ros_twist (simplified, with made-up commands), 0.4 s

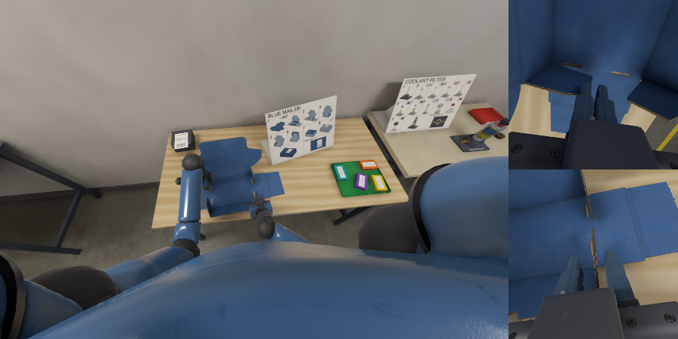R 377 -78 71, 75 0 -66, 0 -100 0, 30. L 477 159 82, 0 0 -100, -100 -1 0, 7. Base. Head -10 60. Camera 96 -11 861, 49 -9 -87, -18 -98 0

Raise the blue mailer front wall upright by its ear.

right_twist: {linear: {x: -0.005, y: -0.001, z: 0.000}, angular: {x: 0.00, y: 0.00, z: 0.00}}
right_gripper: {position: 0.030}
left_twist: {linear: {x: 0.000, y: 0.000, z: 0.000}, angular: {x: 0.00, y: 0.00, z: 0.00}}
left_gripper: {position: 0.008}
cmd_vel: {linear: {x: 0.000, y: 0.000}, angular: {z: 0.000}}
head: {pan: 0.00, tilt: 0.00}
